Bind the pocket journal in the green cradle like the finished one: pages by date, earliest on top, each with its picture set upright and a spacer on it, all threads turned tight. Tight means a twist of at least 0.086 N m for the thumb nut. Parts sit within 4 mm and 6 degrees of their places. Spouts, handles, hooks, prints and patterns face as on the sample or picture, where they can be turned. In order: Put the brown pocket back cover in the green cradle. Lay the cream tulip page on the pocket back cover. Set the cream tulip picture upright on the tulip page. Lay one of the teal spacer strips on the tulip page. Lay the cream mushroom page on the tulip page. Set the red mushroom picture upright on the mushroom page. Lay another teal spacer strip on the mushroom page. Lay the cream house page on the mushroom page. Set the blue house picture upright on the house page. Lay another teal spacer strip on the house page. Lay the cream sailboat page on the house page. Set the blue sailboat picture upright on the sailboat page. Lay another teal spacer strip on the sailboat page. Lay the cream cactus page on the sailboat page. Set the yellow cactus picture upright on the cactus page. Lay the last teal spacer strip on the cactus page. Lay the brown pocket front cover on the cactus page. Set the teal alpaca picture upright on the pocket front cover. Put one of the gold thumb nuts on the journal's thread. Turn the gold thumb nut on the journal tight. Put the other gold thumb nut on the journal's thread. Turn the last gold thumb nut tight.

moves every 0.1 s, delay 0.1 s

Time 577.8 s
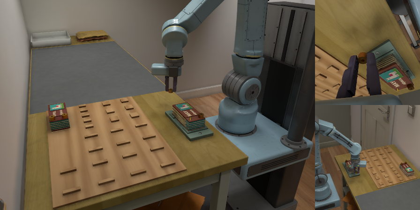C527 R513599471499600501600500502015e577499487

R519501440499449500500
R519502441499450500500
R516503448500456500500
R513503457500463500500
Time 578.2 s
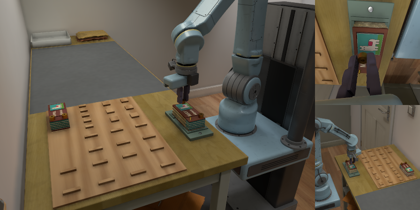C527 R523599443500600500566500575015e575499482

R509502472499476500500
R505502483499486499500
R502501492500493499500
R501501496500497500500
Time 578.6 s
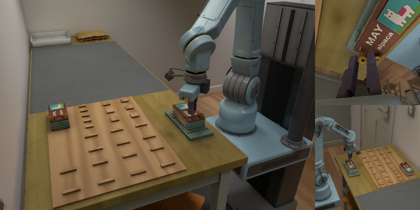C527 R526599432500600500539500592015e572499479

hold
hold
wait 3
R499501500
R497502501
